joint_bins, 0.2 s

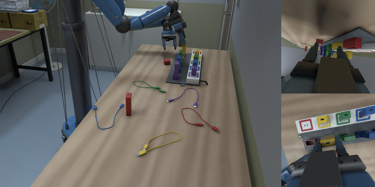R joints -30 29 84 -12 -93 27, 611 42 994, 39 -1 -92, 0 -100 1, 45. L joints 13 5 93 49 -90 100, 515 140 913, 25 -72 -64, 95 32 0, 63. Torso joints 745. Base. Camera 726 -1571 1478, -21 85 -48, 97 24 0

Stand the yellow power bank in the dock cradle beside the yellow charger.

125 130 121 131 126 132 95 128 128 128 128 128 128 171 128 128 128 128
